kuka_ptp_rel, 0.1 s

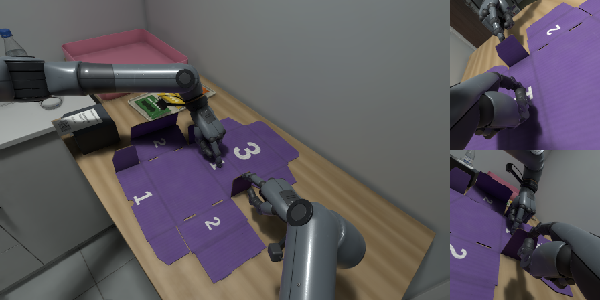R joints 21 46 -22 100 91 -55 -41, 575 -141 45, 7 37 -92, 44 82 37, 0, tips 36 77 95, 31 121 115, 6 40 65, -13 38 59. L joints 53 38 -49 74 92 -67 -55, 627 96 14, 1 1 -100, -6 100 1, 0, tips 35 -77 94, 29 -109 121, 6 -40 65, -13 -37 59. Torso joints 651. Base. Camera 258 -290 551, 54 46 -70, 70 -71 8

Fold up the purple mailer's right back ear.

R: PTP_REL {A1 2.24, A2 -1.26, A3 -3.05, A4 -0.66, A5 -3.88, A6 0.06, A7 3.39}
R: GRIP(0.5)
L: SET_index({index_x 0.1, index_y -1.1, index_z -0.6})
